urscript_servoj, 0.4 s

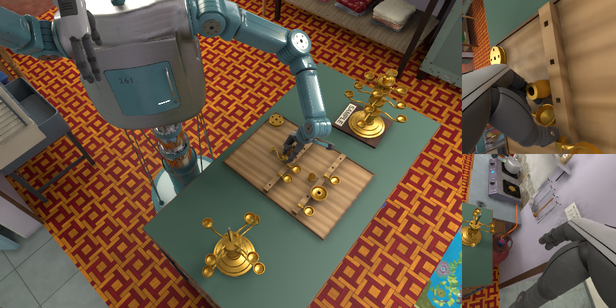R joints 148 20 -80 107 -69 100 -89, 286 -31 1455, 0 0 -100, 100 0 0, 96, tips 15 -12 123, 21 106 124, 4 106 125. L joints -3 61 -17 80 83 -86 156, 257 455 858, 29 -48 -83, 93 -6 36, 28, tips 15 -17 124, 14 -77 125, 6 -43 74. Torso joints 446. Base. Camera 909 209 1939, -54 3 -84, 15 99 -7
servoj([2.5764, 0.3517, -1.3947, 1.8747, -1.1961, 1.7439, -1.5599]) # right
rq_move(0) # right
set_thumb([0.015, -0.012, 0.123]) # right
set_index([0.021, 0.106, 0.124]) # right
set_middle([0.004, 0.106, 0.125]) # right
servoj([-0.0494, 1.0710, -0.2995, 1.3958, 1.4557, -1.5032, 2.7304]) # left
rq_move(181) # left
set_thumb([0.015, -0.017, 0.124]) # left
set_index([0.014, -0.077, 0.125]) # left
set_middle([0.006, -0.043, 0.074]) # left
set_torso([0.446])
set_base([0.000, 0.000, 0.0000])

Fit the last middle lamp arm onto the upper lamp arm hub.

servoj([2.5765, 0.3513, -1.3946, 1.8736, -1.1960, 1.7443, -1.5605]) # right
servoj([-0.0518, 1.0659, -0.3005, 1.3987, 1.4514, -1.4928, 2.7335]) # left
rq_move(207) # left
set_thumb([0.015, -0.022, 0.124]) # left
set_index([0.015, -0.068, 0.125]) # left
set_base([0.000, 0.000, -0.0001])
